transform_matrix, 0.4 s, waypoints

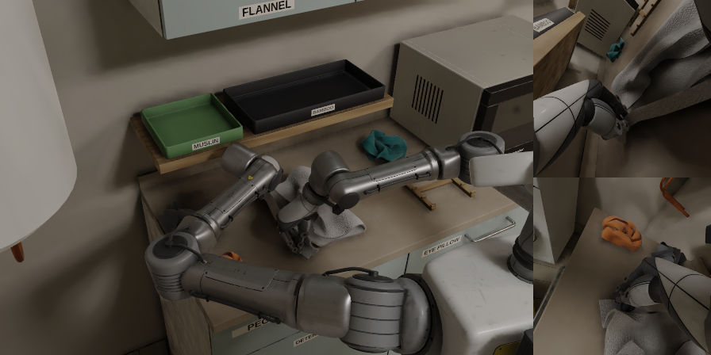R 535 223 18, -1 -17 -99, 11 98 -17, 0, tips 19 53 134, 26 58 137, 5 42 130, -12 51 131. L 735 268 54, 35 11 -93, -48 87 -8, 1, tips 17 -44 134, 25 -61 135, 6 -62 136, -11 -55 132. Base. Camera -419 521 996, 78 -18 -61, -23 -97 -1
right matrix: -0.994 0.107 -0.012 0.535 0.107 0.980 -0.166 0.223 -0.006 -0.167 -0.986 0.018; gripper: 0.000; thumb: 0.019 0.053 0.134; index: 0.026 0.058 0.137; middle: 0.005 0.042 0.130; ring: -0.012 0.051 0.131
left matrix: -0.804 -0.483 0.347 0.735 -0.476 0.872 0.111 0.268 -0.356 -0.076 -0.931 0.054; gripper: 0.001; thumb: 0.017 -0.044 0.134; index: 0.025 -0.061 0.135; middle: 0.006 -0.062 0.136; ring: -0.011 -0.055 0.132
base: 0.000 0.000 0.000

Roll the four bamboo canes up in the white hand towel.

right matrix: -0.994 0.107 -0.005 0.537 0.107 0.993 -0.042 0.216 0.000 -0.042 -0.999 0.018; thumb: 0.024 0.091 0.112; index: 0.019 0.032 0.124; middle: 0.005 0.043 0.130; ring: -0.011 0.052 0.131
left matrix: -0.804 -0.483 0.347 0.736 -0.476 0.872 0.111 0.269 -0.356 -0.076 -0.931 0.054; gripper: 0.000; thumb: 0.018 -0.060 0.127; index: 0.023 -0.051 0.131; middle: 0.006 -0.055 0.133
